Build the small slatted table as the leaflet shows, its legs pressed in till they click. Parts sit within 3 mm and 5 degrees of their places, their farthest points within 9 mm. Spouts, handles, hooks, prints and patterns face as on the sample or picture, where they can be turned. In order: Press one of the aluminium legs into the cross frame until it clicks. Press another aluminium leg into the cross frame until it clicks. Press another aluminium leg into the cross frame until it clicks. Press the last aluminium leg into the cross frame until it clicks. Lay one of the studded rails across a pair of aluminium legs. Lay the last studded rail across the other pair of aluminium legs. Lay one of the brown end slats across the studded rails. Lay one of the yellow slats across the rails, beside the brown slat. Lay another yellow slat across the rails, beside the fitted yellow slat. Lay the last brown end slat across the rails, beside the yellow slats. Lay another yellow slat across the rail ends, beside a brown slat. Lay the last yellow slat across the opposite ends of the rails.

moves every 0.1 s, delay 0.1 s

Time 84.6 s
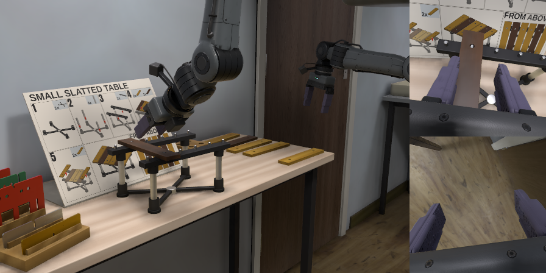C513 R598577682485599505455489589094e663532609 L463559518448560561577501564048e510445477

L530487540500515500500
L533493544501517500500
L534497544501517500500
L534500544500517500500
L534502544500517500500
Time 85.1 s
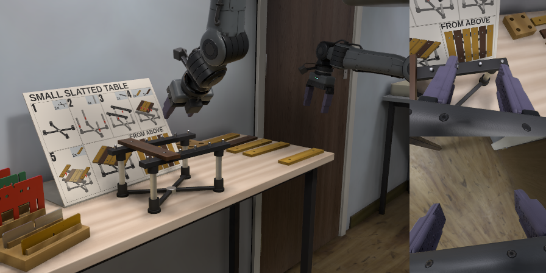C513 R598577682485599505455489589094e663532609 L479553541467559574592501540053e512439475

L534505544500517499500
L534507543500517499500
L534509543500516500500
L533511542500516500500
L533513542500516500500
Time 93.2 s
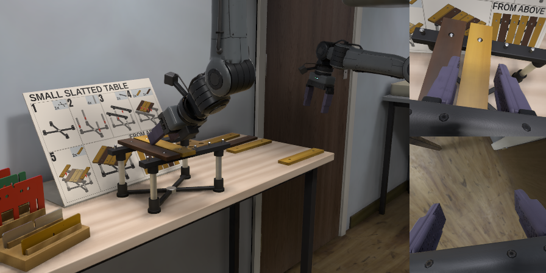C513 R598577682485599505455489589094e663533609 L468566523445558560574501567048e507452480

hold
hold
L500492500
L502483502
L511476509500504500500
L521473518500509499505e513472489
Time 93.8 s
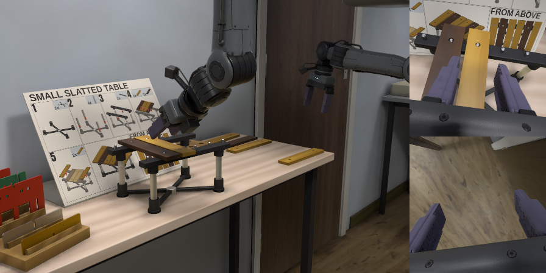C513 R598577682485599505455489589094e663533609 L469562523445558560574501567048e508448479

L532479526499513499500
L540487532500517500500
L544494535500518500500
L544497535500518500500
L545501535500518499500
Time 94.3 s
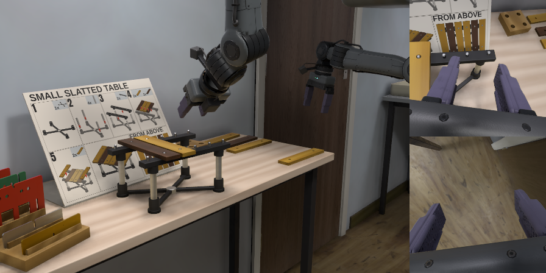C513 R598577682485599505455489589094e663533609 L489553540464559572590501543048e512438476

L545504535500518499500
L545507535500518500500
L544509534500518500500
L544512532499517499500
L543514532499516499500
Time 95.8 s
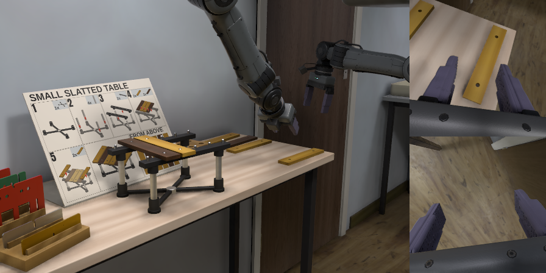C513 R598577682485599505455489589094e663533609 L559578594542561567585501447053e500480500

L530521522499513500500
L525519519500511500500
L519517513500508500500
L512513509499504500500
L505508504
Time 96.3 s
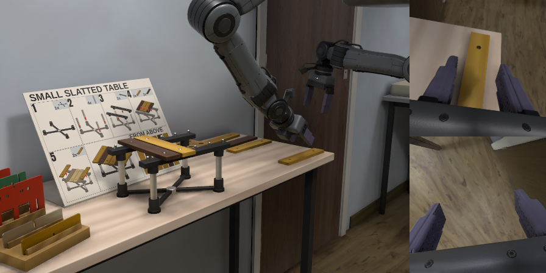C513 R598577682485599505455489589094e663533609 L573589604555561557572500431053e501494518

L501502501500500500500
L500500500
hold
hold
L500504500
L500509500
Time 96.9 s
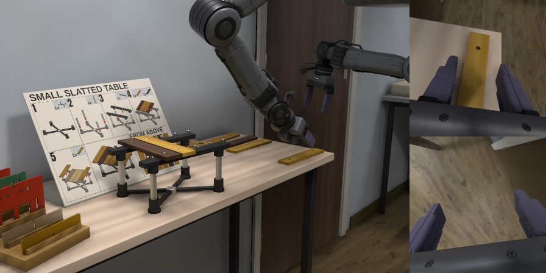C513 R598577682485599505455489589094e663533609 L573590605555561557572500430053e501496520

L500513500500501500500
L500516500500501500460
L500514500500500500460
L500511500500500500460e502504506
L499506500500500500460
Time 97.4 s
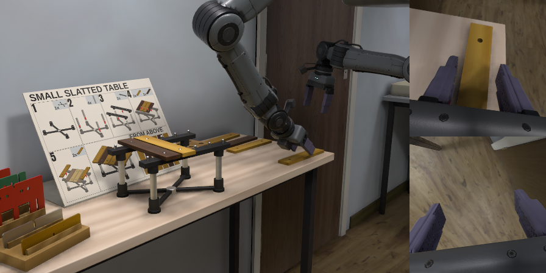C513 R598577682485599505455489589094e663533609 L573597605555561556571500430046e503500523

L499503500500500500490
L499503499500500501490
L499503499499500501490
hold
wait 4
L499495499
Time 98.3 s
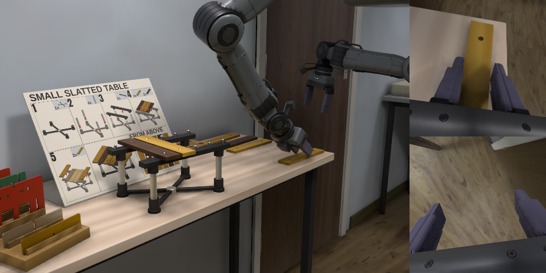C513 R598577682485599505455489589094e663532609 L574597605556561556571500430038e503500524

L498486498500499501500
L491474494500495500500
L482467488500491500500
L474465482500487500500
L469466478500485499500
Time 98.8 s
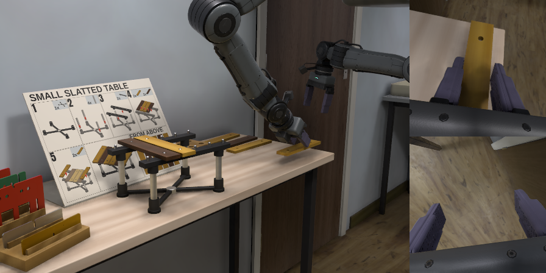C513 R598577682485599505455489589094e663532609 L569588602551562560576500435038e500493516

L466469476501483499500
L464471476501482500500
L464473475500482500500
L463474474500482500500
L461476473501482500500
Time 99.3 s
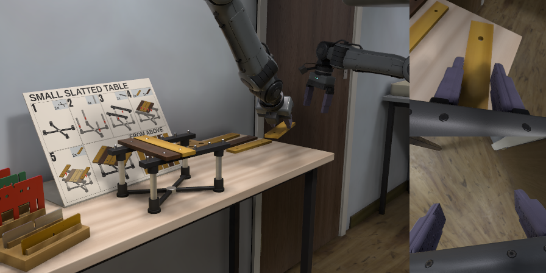C513 R598577682485599505455489589094e663532609 L551570589530562573593500462038e501473494

L461477472501483500500
L461479471501483500500
L460480471500482500500
L459482470500482500500
L458484469500483500500
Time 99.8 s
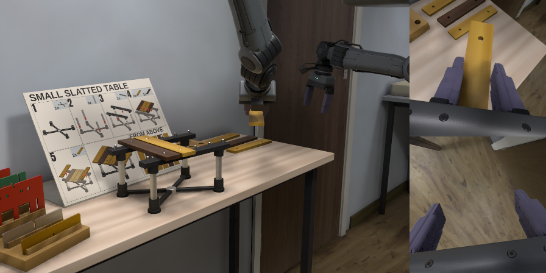C513 R598577682485599505455489589094e663532609 L529558573504561579600500495038e505452482

L458487468500483500500e512475489
L458489468501482500500
L457492468501482500500
L457496467500482500500
L458499468500482501500
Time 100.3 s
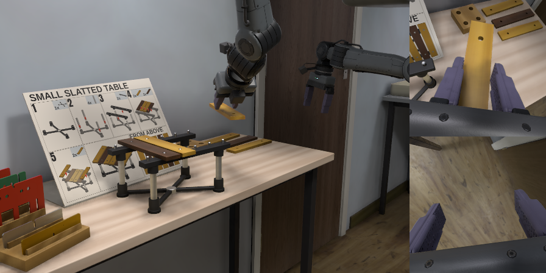C513 R599577682485599505455489589094e663533609 L506551554478561576596499529038e511438476

L459502467500482501500
L461506468500483500500
L462510471500484500500
L468515476500486500500
L476519480499489500500
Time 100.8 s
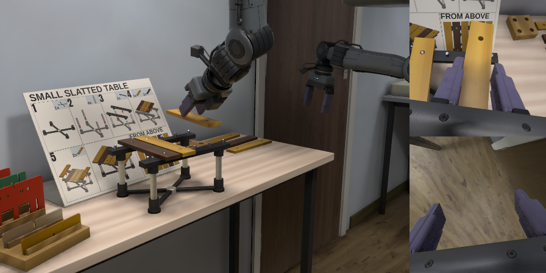C513 R598577682485599505455489589094e663533609 L486552538456561566583499555038e511438476

L485519488499493500500
L493516495
L498510498500499500500
L500504499
hold
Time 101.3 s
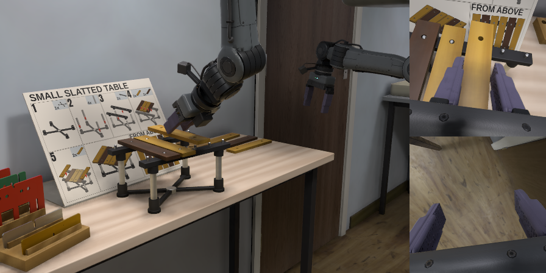C513 R598577682485599505455489589094e663533609 L476561530447561559574500567038e508446478

hold
L501504500
L500509500499500501510
L500511500
L500509500
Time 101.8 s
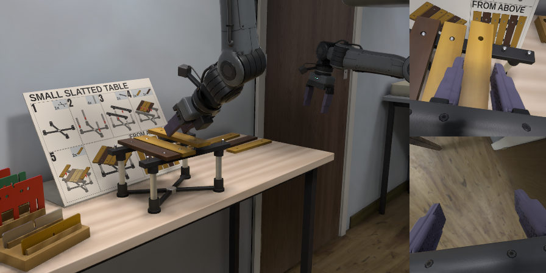C513 R598577682485599505455489589094e663533609 L477563530447561559574500567038e508448479

L500505500
hold
hold
hold
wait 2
L500492500
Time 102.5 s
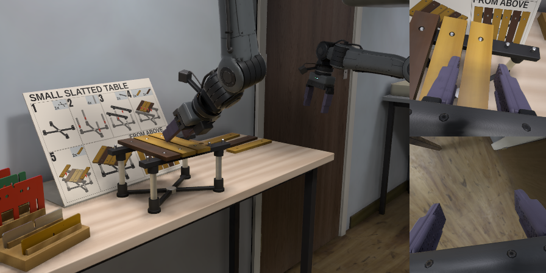C513 R598577682485599505455489589094e663533609 L477566530447561559574501567048e507451480

L501483503
L504476513500504500500
L510474525500509499505e511477491
L514478538501513500500e509482492
L518486547501516500500
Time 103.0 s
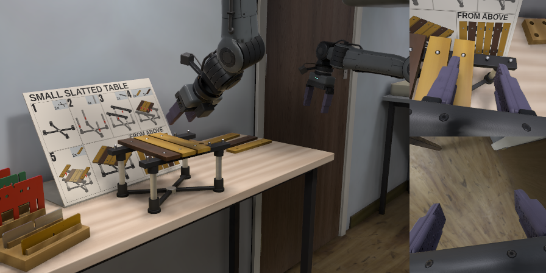C513 R598577682485599505455489589094e663533609 L479555538452561563580501560048e510442477

L519493551500517500500
L519497552500518500500
L519499552501518500500
L520502552501517500500
L520506551500517500500
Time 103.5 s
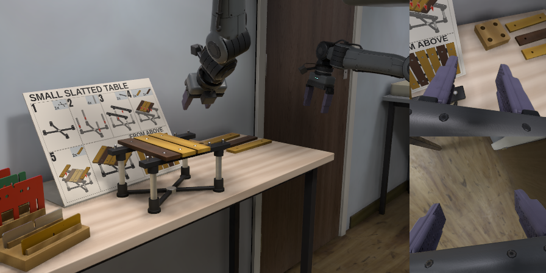C513 R598577682485599505455489589094e663532609 L489553567475560576595501531053e509443478

L519509550500517500500
L518512549500516500500
L518515548500516499500
L518517547501516499500
L518518547501516500500
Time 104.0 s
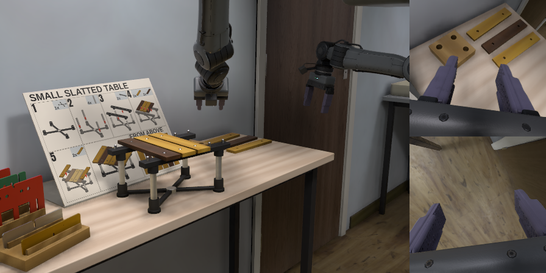C513 R598577682485599505455489589094e663532609 L499559594500560580600500500053e501458488

L519519546500516500500
L519520545500516500500
L519520545500517500500
L519521544500518500500e491526548
L519522544500518500500
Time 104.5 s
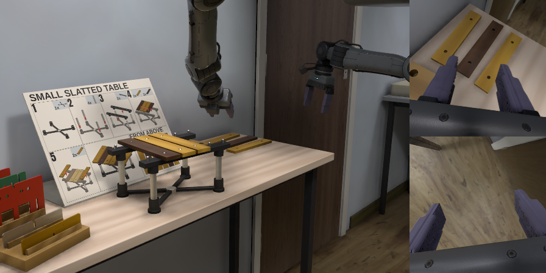C513 R598577682485599505455489589094e663532609 L510570620526559577595500468053e495477507

L519522543500517500500
L519521539500516500500
L517521535500514500500
L515521530500512500500
L514521525500510500500
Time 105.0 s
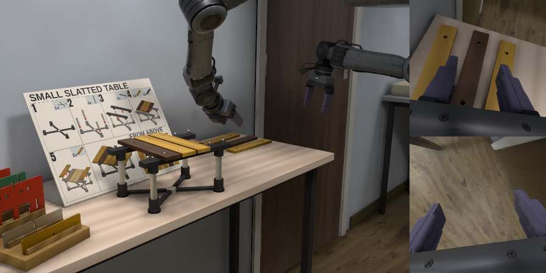C513 R598577682485599505455489589094e663533609 L519581640546558567582500443053e494489537

L511518518500506500500
L507514512500503500500
L503508505
hold
hold
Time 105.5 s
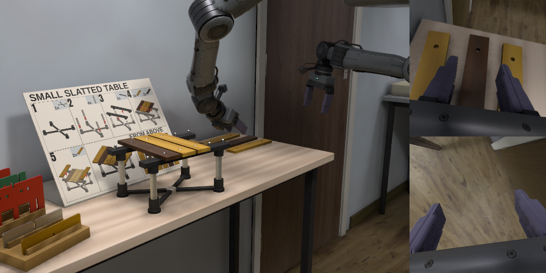C513 R598577682485599505455489589094e663533609 L524590649554558561575500434053e499495552

L500500500
L500501500
L500505500
L500509500
L500513500
L500516499500499500460
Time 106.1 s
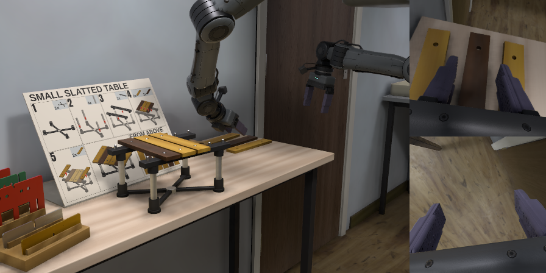C513 R598577682485599505455489589094e663533609 L523591649554558561575500434053e500496553

L501515499500499500460
L500511500500500501460
L500506501500500501460
L500502500500500500461
hold
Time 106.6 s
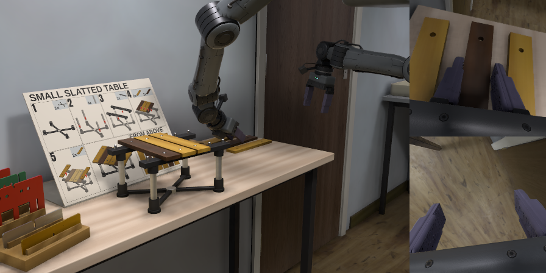C513 R598577682485599505455489589094e663533609 L524598650553558562576500435038e503499555

hold
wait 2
L500493498
L499484496499499500500
L494472489500495500500
L490465478500490500500
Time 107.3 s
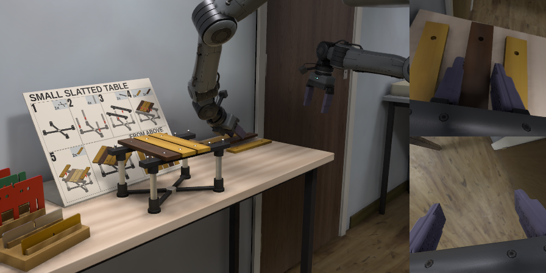C513 R598577682485599505455489589094e663533609 L523593648552558562577500436038e501497553

L487464467500485500500
L486466461500483500500
L486469459501482499500
L485471458501482499500
L484473456501482500500
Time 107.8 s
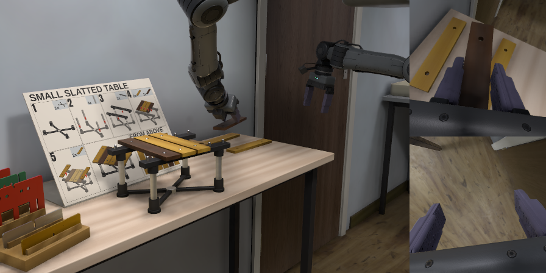C513 R598577682485599505455489589094e663533609 L516574629531558575592500462038e494485521

L483474455501481500500
L483476454500482500500
L483478453500482500500
L482479453501483500500
L483481451501483500500
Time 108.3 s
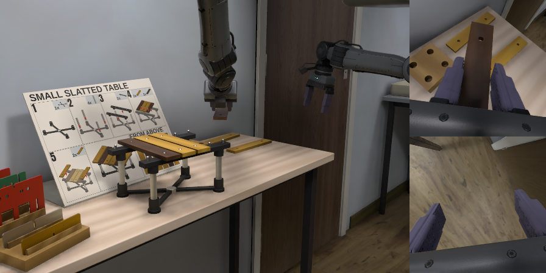C513 R598577682485599505455489589094e663533609 L507561603503558581600501496038e498468495

L482484450500483500500
L482487449500482500500
L481490448501482500500
L481493447501482500500
L481496447500481500500
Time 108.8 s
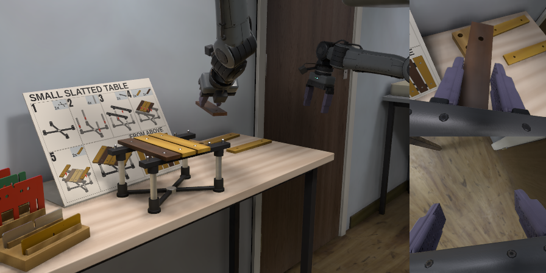C513 R598577682485599505455489589094e663533609 L497553574476558578596500530038e505450482

L482499447500481500500
L482502449500482500500e507494493
L483506452500483501500e503499496
L486511459500485501500e499508500
L489517466500488500500
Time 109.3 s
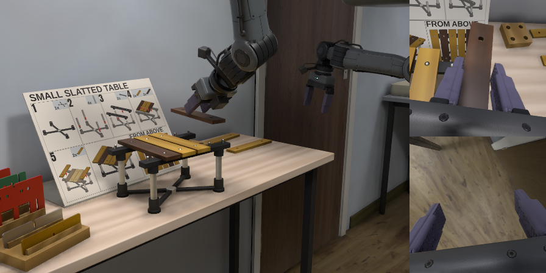C513 R598577682485599505455489589094e663532609 L488554546451558565580501560038e509444478

L492519480500493500500
L497519491500496500500
L499512497
hold
hold
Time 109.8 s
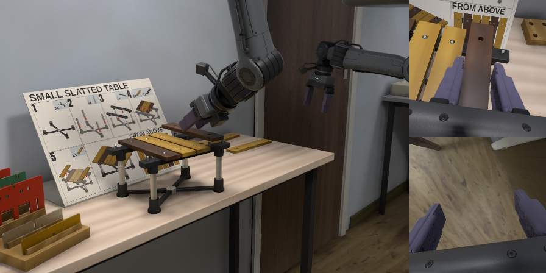C513 R599577682485599505455489589094e663533609 L485562538445557560574500568038e507452480

hold
L500504500
L501509500500500500510
L501510500
L500508500
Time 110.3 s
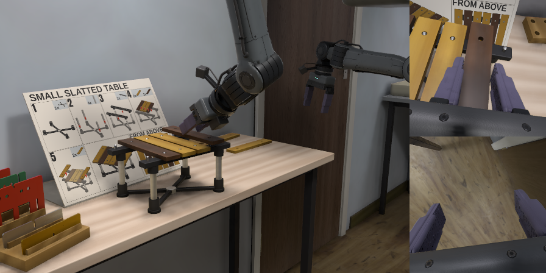C513 R598577682485599505455489589094e663533609 L486564538445557560574500568038e506454481

L500505500
L500502500
hold
L500500500
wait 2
L500492500
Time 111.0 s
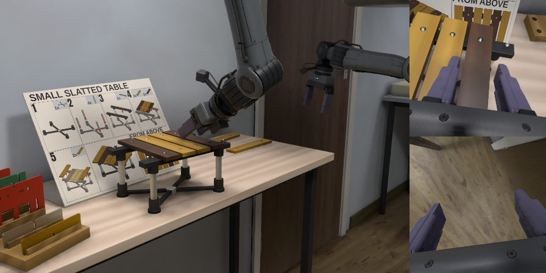C513 R598577682485599505455489589094e663533609 L485566538445557560574500568048e506456482

L501483503500502500505
L505475513500506500500
L511472526500510500500
L517478537500515500500
L520486543500518500500
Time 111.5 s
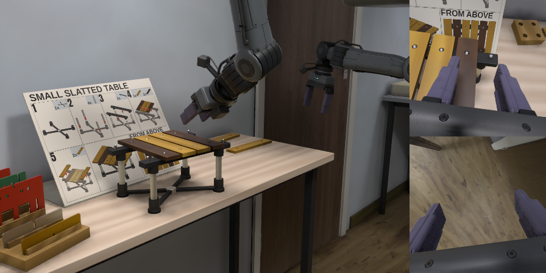C513 R598577682485599505455489589094e663533609 L488556544450558564579500561052e508446479

L521492546500519500500
L521497546500519500500
L522501546500519499500
L522504546500518499500
L522508547501518500500
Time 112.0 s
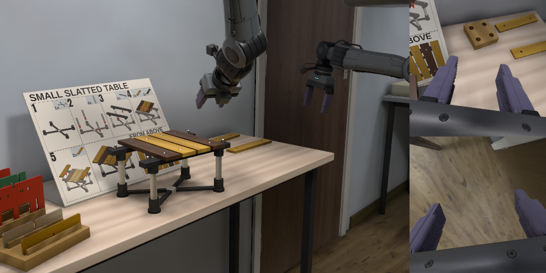C513 R598577682485599505455489589094e663533609 L499552569475558578595501530053e507446480

L522511547500519500500
L522515546500519500500
L522517545500519500500
L523520544500519500500
L522521543500518500500
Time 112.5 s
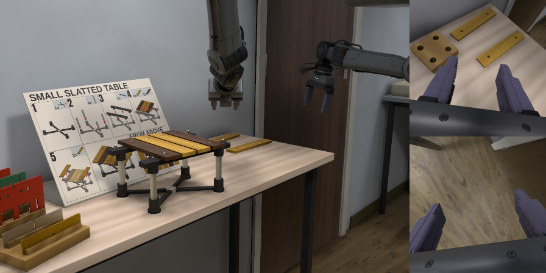C513 R598577682485599505455489589094e663533609 L511559595504557582600500495053e501462489

L521522541500518499500e489532537
L521523539500519500500
L520524537500519500500
L521525534499518500500
L520525533499518500500
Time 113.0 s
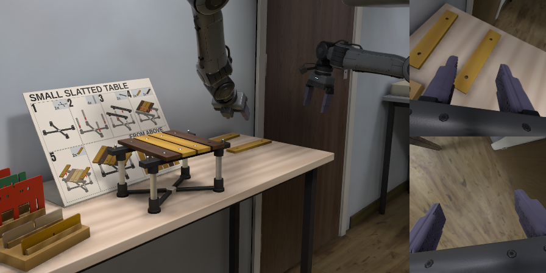C513 R598577682485599505455489589094e663533609 L522572617533557576592500460053e496480509

L519526532500517500500
L518525529500515500500
L516523524500513500500
L512518518500509500500
L508514512499505500500
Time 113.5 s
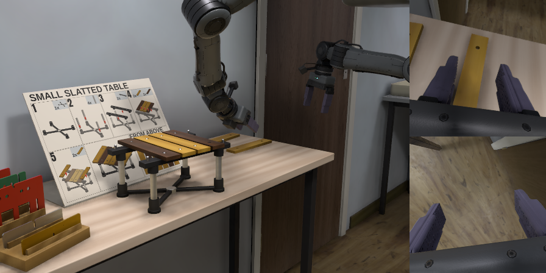C513 R598577682485599505455489589094e663533609 L532584633553557563577500436053e497493535

L504508505
L501503501500501501500
L500501499
hold
L500501500
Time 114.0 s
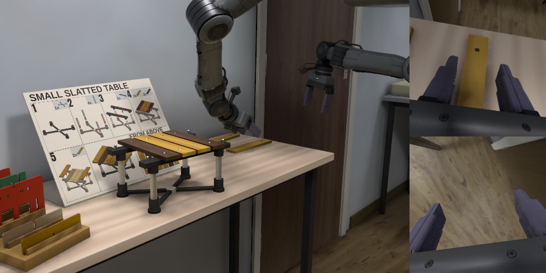C513 R598577682485599505455489589094e663533609 L535590637557557559572500430053e498495541

L500504500
L500509500
L500513500
L500516500500500499460
L500514500500500499460
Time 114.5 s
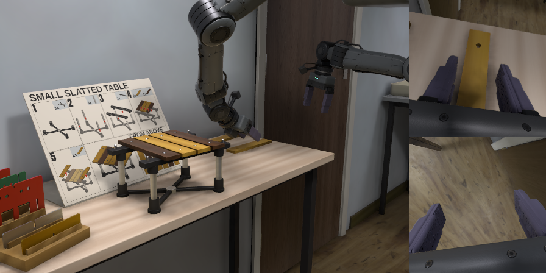C513 R598577682485599505455489589094e663533609 L535594637557557559572500430053e500497543

L500510501500500500460
L499506500
L500502500500500500461
L500502499
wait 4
L500494499
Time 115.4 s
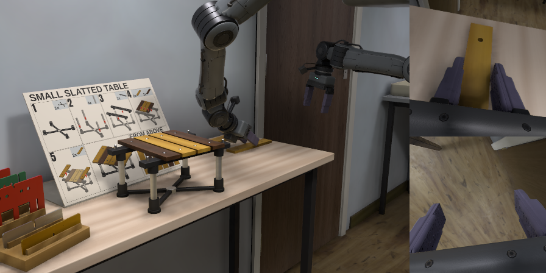C513 R598577682485599505455489589094e663533609 L535597638558556559571500430038e502499545

L498484497500499501500
L492472490500495501500
L485467479500492500500
L480468469500489499500
L477471464500487499500
